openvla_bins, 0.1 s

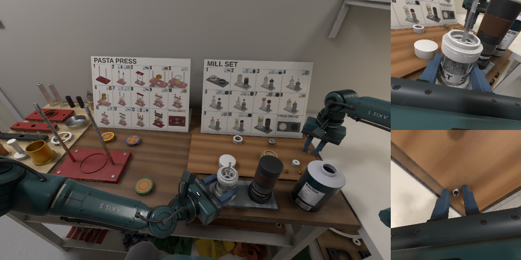R 427 74 642, 0 77 64, -82 -36 44, 25. L 90 154 499, 80 -23 55, 58 52 -63, 51. Base. Camera 493, 0 -77 -64

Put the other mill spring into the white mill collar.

128 128 128 128 128 128 0 128 128 128 128 128 128 96 128 128 128
